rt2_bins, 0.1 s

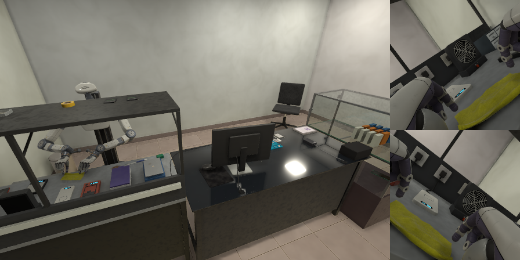R 619 -198 787, 59 -1 -80, 80 -9 59, 19, tips 15 23 123, 15 72 125, 6 43 74, -10 40 66, -21 40 59. L 667 -59 787, 48 -36 -80, -69 42 -60, 19, tips 16 -23 123, 15 -72 125, 6 -43 74, -10 -40 66, -21 -40 59. Base. Camera 2043 465 1710, -85 27 -45, 31 95 -3

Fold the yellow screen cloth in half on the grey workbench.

0 124 126 132 133 140 128 178 128 128 128 128 128 128 128 128 128 128 128 128 128 128 128 126 132 133 132 141 128 175 128 128 128 128 128 128 128 128 128 128 128 128 128 128 128 128 128 128
